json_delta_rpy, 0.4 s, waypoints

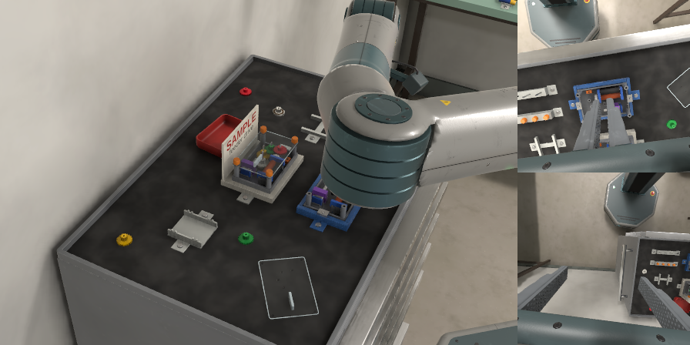R 470 -223 417, 0 0 -100, 0 100 0, 128. L 452 290 94, 0 0 -100, -8 100 0, 12. Base. Camera 121 1153 858, 38 -65 -66, -85 -53 3

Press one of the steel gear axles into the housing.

{"right": {"position": {"x": 1.2, "y": -1.6, "z": -0.8}, "rotation": {"roll": 0.1, "pitch": 0.0, "yaw": 0.0}}, "left": {"position": {"x": -6.1, "y": -140.1, "z": -6.3}, "rotation": {"roll": 0.0, "pitch": 0.0, "yaw": 0.5}}}
